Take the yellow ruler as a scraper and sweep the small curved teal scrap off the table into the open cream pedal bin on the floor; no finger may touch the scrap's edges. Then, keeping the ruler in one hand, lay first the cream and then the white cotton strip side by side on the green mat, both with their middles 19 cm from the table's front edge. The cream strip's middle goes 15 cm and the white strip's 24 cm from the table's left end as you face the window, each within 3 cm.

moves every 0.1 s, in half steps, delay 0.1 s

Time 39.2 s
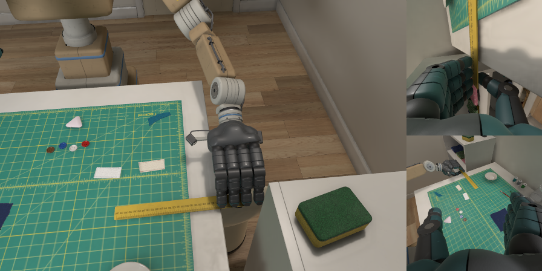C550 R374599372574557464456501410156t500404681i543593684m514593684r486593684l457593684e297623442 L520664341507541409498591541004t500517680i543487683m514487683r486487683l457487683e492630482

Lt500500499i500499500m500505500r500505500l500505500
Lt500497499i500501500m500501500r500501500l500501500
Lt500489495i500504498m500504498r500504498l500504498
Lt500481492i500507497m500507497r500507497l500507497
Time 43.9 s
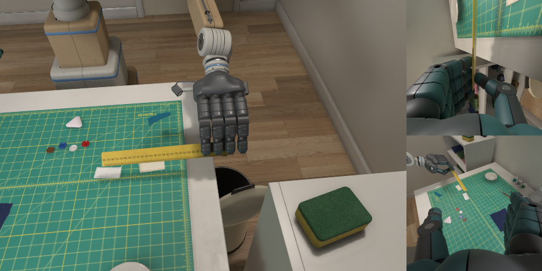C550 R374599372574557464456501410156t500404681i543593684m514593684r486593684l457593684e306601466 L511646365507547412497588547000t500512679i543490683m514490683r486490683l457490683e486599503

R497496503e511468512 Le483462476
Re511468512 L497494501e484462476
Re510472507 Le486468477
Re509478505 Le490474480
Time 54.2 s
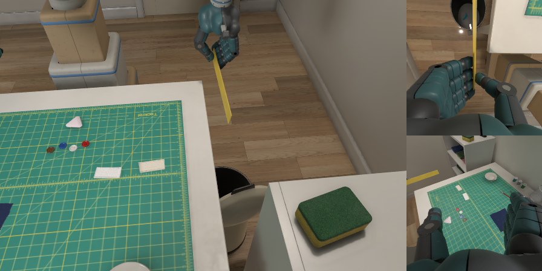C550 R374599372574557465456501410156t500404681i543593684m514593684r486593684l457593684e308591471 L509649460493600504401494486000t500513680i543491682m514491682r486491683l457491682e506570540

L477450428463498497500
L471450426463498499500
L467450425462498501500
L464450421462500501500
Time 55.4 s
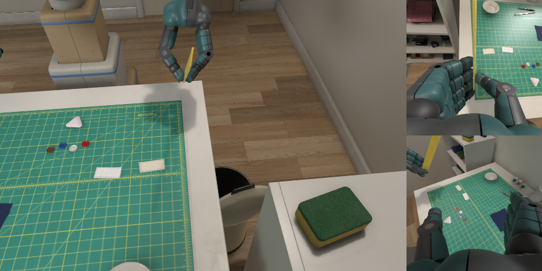C550 R374599372574558464456501410156t500404681i543593684m514593684r486593684l457593684e308591471 L487625405496574433401490495000t500513680i543491682m514491682r486491683l457491682e493584532

L451508415471504493500
L454516414471504493500
L454526414470502495500
L453534418472500495500
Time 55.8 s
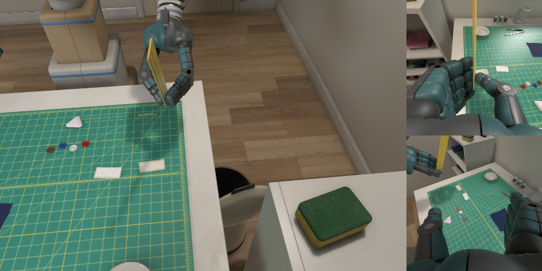C550 R374599372574557464456501410156t500404681i543593684m514593684r486593684l457593684e309591471 L476628382497555417400496501000t500513680i543491682m514491682r486491683l457491682e470597519

L454540427474500496500
L459542439477498495500
L468536454483498495500
L477524474490498497500
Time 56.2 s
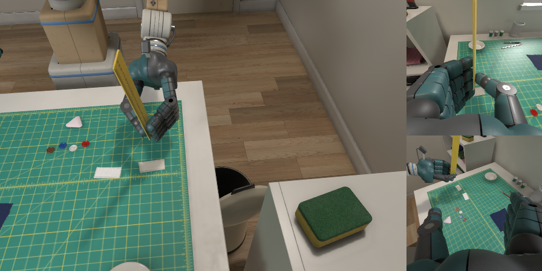C550 R374599372574557464456501410156t500404681i543593684m514593684r486593684l457593684e309591471 L468635367499540409400499501000t500513680i543491682m514491682r486491683l457491682e460599511

L487514488494498498500
hold
hold
L499498504
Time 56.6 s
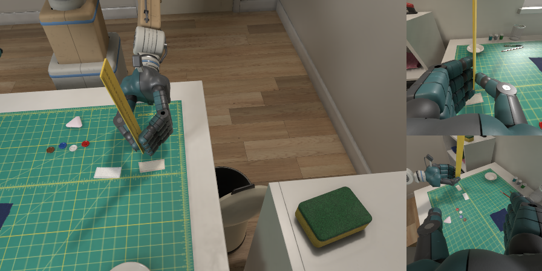C550 R374599372574557464456501410156t500404681i543593684m514593684r486593684l457593684e309591471 L465639363500535406400500500000t500513680i543491682m514491682r486491683l457491682e456599507

hold
hold
hold
L500498500
hold
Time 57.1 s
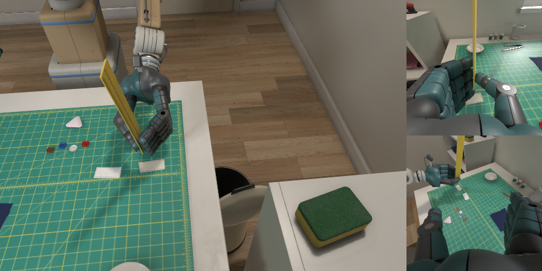C550 R374599372574557464456501410156t500404681i543593684m514593684r486593684l457593684e309591471 L465639363500536407400500500000t500513680i543491682m514491682r486491683l457491682e456599507

hold
hold
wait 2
Re499502489 Le502506492
R499496502e498508487 Le502512492
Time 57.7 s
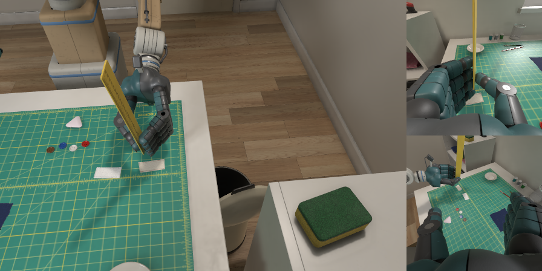C550 R374599372574557464456501410156t500404681i543593684m514593684r486593684l457593684e309591471 L465639363500536407400500500000t500513680i543491682m514491682r486491683l457491682e456599507

Re499510485 L499494502e504516495
R499494502e497512484 Le504518493
Re497514484 Le504522495
Re495516482 Le504524495
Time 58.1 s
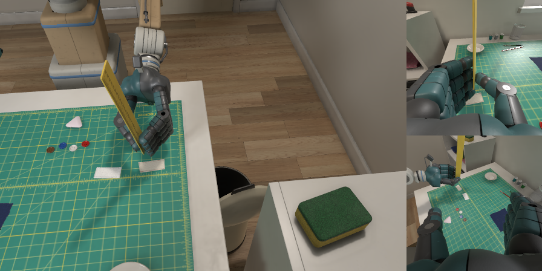C550 R374599372574557464456501410156t500404681i543593684m514593684r486593684l457593684e308594470 L465639363500536407400501500000t500513680i543491682m514491682r486491683l457491682e456603507

Re496518480 Le506528494
Re494520479 Le506532494
Re495522477 Le506534494
R499494502e493522475 L497494501e506536494
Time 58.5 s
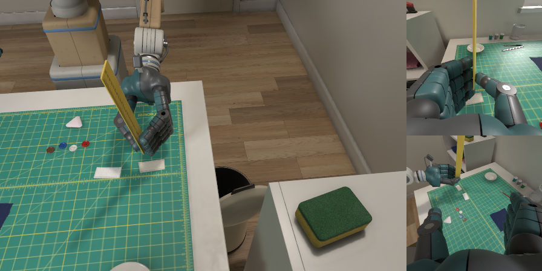C550 R374599372574557464456501410156t500404681i543593684m514593684r486593684l457593684e307599467 L465639363500536407400500500000t500513680i543491682m514491682r486491683l457491682e457609508

Re493524475 Le507536492
Re493524475 Le509536490
Re493522475 Le509536490
R499496504e493522475 Le509536490
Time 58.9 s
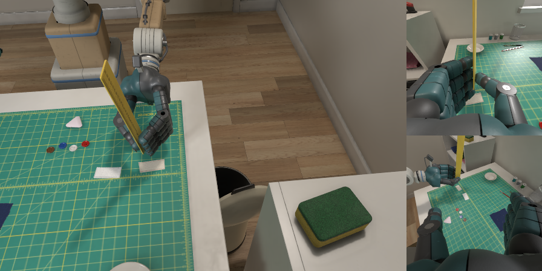C550 R374599372574557464456501410156t500404681i543593684m514593684r486593684l457593684e305605463 L465639363500536407400500500000t500513680i543491682m514491682r486491683l457491682e459618508

Re494522473 Le510536488
Re494522473 Le511536487
Re494520473 Le511536487
Re494520473 Le511536487
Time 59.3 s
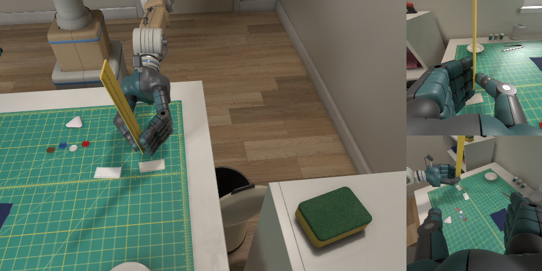C550 R374599372574557464456501410156t500404681i543593684m514593684r486593684l457593684e303612457 L465639363500536407400500500000t500513680i543491682m514491682r486491683l457491682e462628507

Re494520473 Le513536485
R499498502e494520473 Le513536485
Re494518473 Le514536483
Re494518473 Le514534483
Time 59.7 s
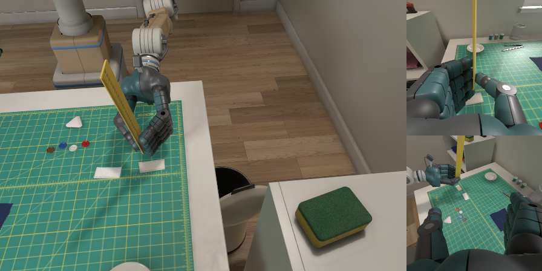C550 R374599372574557464456501410156t500404681i543593684m514593684r486593684l457593684e301615453 L465639363500536407400500500000t500513680i543491682m514491682r486491683l457491682e464634506

Re494516473 Le514534481
Re494516473 L499498502e514534481
Re494516473 Le514534481
R499498504e497514478 Le512528481
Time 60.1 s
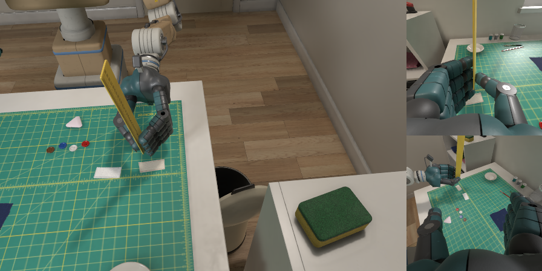C550 R374599372574557464456501410156t500404681i543593684m514593684r486593684l457593684e299620447 L465639363500536407400500500000t500513680i543491682m514491682r486491683l457491682e467642504

Re497510482 Le510520482
Re500506485 Le507516485
R499498502e502506488 Le506512487
Re503506490 L499498502
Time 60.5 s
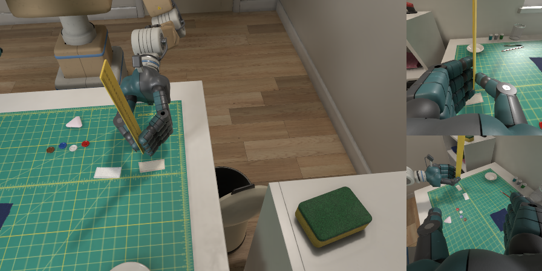C550 R374599372574557464456501410156t500404681i543593684m514593684r486593684l457593684e298623443 L465639363500536407400500500000t500513680i543491682m514491682r486491683l457491682e470648501

L497498501
hold
hold
hold
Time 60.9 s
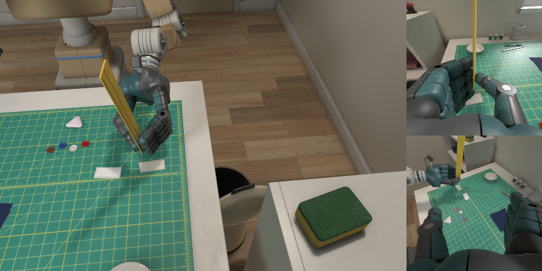C550 R374599372574557464456501410156t500404681i543593684m514593684r486593684l457593684e297623442 L464639363500536407400500500000t500513680i543491682m514491682r486491683l457491682e470649501

R499500502 L499510502
L499522502
L499536504
L499544504
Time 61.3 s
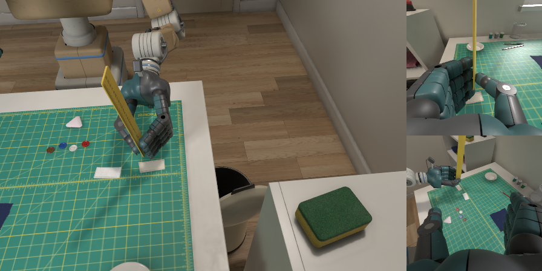C550 R374599372574557464456501410156t500404681i543593684m514593684r486593684l457593684e298623442 L464643363500536407400500500000t500513680i543491682m514491682r486491683l457491682e469650502

L499542504
L499532502
L499522502
L499514504
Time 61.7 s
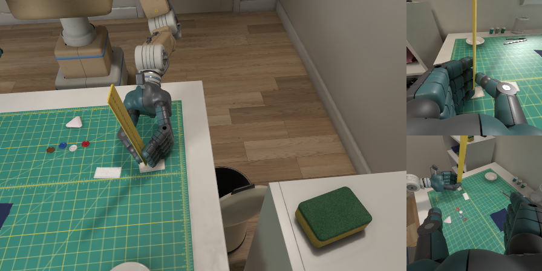C550 R374599372574557464456501410156t500404681i543593684m514593684r486593684l457593684e298623442 L464652363500535406400501500000t500513680i543491682m514491682r486491682l457491682e465651505

L499508510t500480490i500507497m500507497r500507497
L501508517
L500508532
L500508546
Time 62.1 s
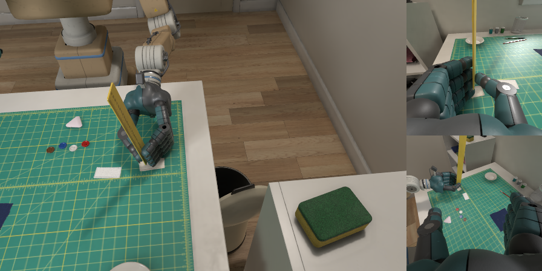C550 R374599372574557464456501410156t500404681i543593684m514593684r486593684l457593684e298623442 L464652366500534406400501500000t500513679i543490683m514490683r486490683l457490683e465652508

L501508555
L501508557
L501508557
L501508557
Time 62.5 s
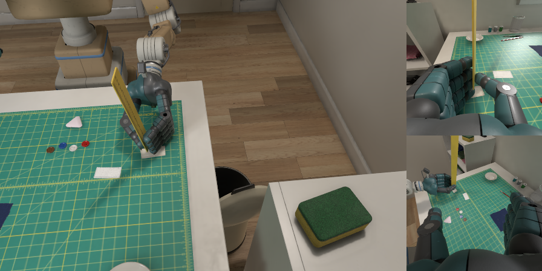C550 R374599372574557464456501410156t500404681i543593684m514593684r486593684l457593684e298623442 L464652376500534406400501500000t500513679i543490683m514490683r486490683l457490683e465653516

L501508557
L501508557
L501508557
L499508556
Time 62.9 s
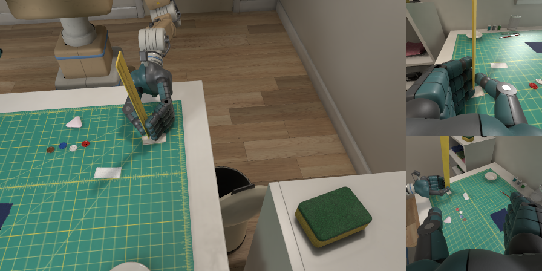C550 R374599372574557464456501410156t500404681i543593684m514593684r486593684l457593684e298623442 L464652387500534406400501500000t500513679i543490683m514490683r486490683l457490683e465653528

L500508554
L499508548
L501508536
L500508525
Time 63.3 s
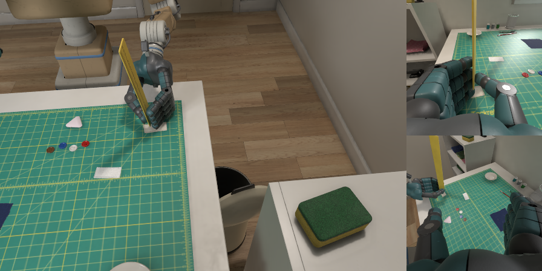C550 R374599372574557464456501410156t500404681i543593684m514593684r486593684l457593684e298623442 L463652397500534406400501500000t500513679i543490683m514490683r486490683l457490683e464652539

L501508515
hold
hold
L503500505
